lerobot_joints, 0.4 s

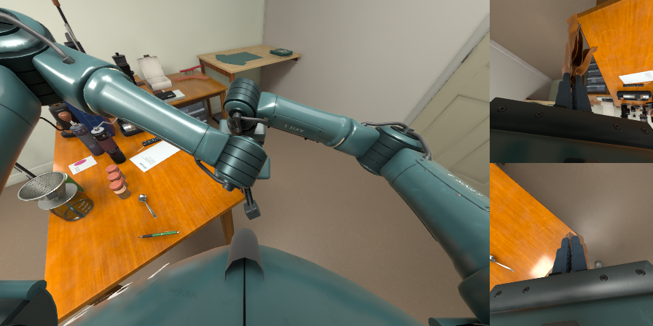R joints 78 13 -73 98 -124 101 78, 492 6 1012, 40 1 -92, -1 -100 -1, 4. L joints 110 12 -109 125 -118 82 -63, 404 4 1010, 62 -1 -79, 1 100 0, 5. Torso joints 413. Base. Head 0 46. Camera 110 0 1342, 70 0 -72, 0 -100 0
{"right_j1.pos": 77.6, "right_j2.pos": 13.1, "right_j3.pos": -73.2, "right_j4.pos": 98.4, "right_j5.pos": -123.8, "right_j6.pos": 100.6, "right_j7.pos": 77.5, "right_grip.pos": 3, "left_j1.pos": 109.8, "left_j2.pos": 12.3, "left_j3.pos": -108.8, "left_j4.pos": 125.0, "left_j5.pos": -118.1, "left_j6.pos": 82.3, "left_j7.pos": -62.7, "left_grip.pos": 5, "t1.pos": 412.5, "forward.pos": 0.0, "left.pos": 0.0, "turn_left.pos": 0.0, "pan.pos": -0.1, "tilt.pos": 45.7}

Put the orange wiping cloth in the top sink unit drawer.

{"right_j1.pos": 77.6, "right_j2.pos": 13.0, "right_j3.pos": -73.2, "right_j4.pos": 98.4, "right_j5.pos": -123.8, "right_j6.pos": 100.6, "right_j7.pos": 77.5, "right_grip.pos": 0, "left_j1.pos": 109.8, "left_j2.pos": 12.5, "left_j3.pos": -108.8, "left_j4.pos": 125.1, "left_j5.pos": -118.1, "left_j6.pos": 82.2, "left_j7.pos": -62.7, "left_grip.pos": 6, "t1.pos": 412.5, "forward.pos": -27.2, "left.pos": 37.6, "turn_left.pos": -14.5, "pan.pos": -0.1, "tilt.pos": 45.8}
